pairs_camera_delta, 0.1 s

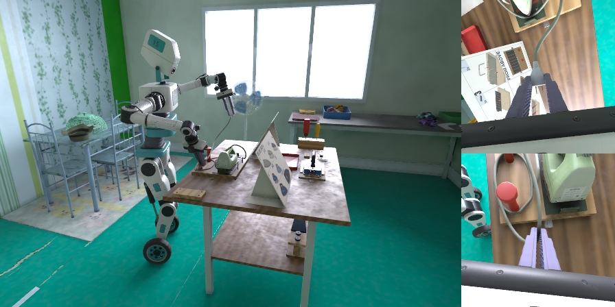R -159 56 1633, 23 72 66, 86 17 -48, 7. L 8 -285 2053, 30 94 19, -86 18 48, 26. Base. Camera 679, 0 -95 -32

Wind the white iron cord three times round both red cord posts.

R: position x=+5 y=+2 z=+18 rotation rx=-5.3 ry=-4.1 rz=+1.4 grip=-7 | L: position x=+6 y=+18 z=+32 rotation rx=+2.0 ry=-2.1 rz=+2.5 grip=-10 | base forward=+0 left=+0 turn_left=+0.0
